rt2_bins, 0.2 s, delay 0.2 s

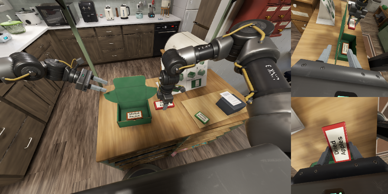R 479 -195 963, 0 -1 -100, -100 2 0, 55. L 576 127 1084, -3 -82 -58, -100 4 0, 51. Base. Head -11 49. Camera 150 -15 1451, 64 -13 -76, -20 -98 0

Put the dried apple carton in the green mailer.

0 131 169 127 127 128 127 149 128 128 128 128 128 128 137 128 128 128 128 128
